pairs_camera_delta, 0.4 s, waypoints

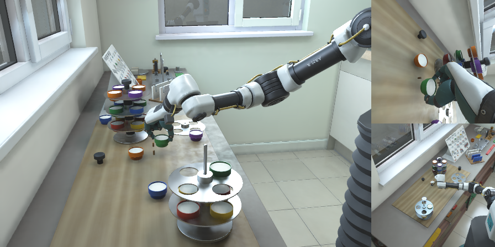R -83 45 1077, 12 73 67, -95 -10 28, 29, tips 15 14 124, 14 74 125, 6 43 67, -10 40 59, -21 40 54. Base. Camera 504, -1 -93 -36

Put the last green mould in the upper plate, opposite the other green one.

position x=+7 y=-12 z=-92 rotation rx=-0.1 ry=-1.6 rz=-0.6 grip=-15 thumb thumb_x=+1 thumb_y=+15 thumb_z=-2 index index_x=+2 index_y=-15 index_z=-3 middle middle_x=+0 middle_y=+1 middle_z=-4 ring ring_x=+0 ring_y=+1 ring_z=-2 little little_x=+0 little_y=+1 little_z=-2 | base forward=+0 left=+0 turn_left=+0.0
